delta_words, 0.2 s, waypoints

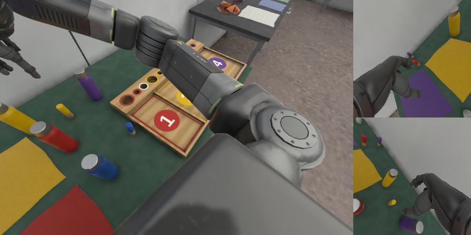R -426 278 310, 0 100 0, -98 0 18, 73, tips 15 2 124, 24 87 126, 6 91 125, -10 40 66, -21 39 60. L -610 308 -108, 0 100 0, 67 -1 -75, 73, tips 15 -2 125, 23 -87 126, 6 -91 125, -10 -40 66, -21 -39 60. Base. Head -43 54. Camera 1315, 5 85 53, 100 -6 0

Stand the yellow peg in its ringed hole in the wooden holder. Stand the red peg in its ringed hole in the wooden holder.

R down 11 away 1 close 12t500507500i500496500m500495500r500499500l501500500 L left 16 down 2 away 13 cw 1 close 11t500494500i500504500m500505500r500500500l500500500 B500500500
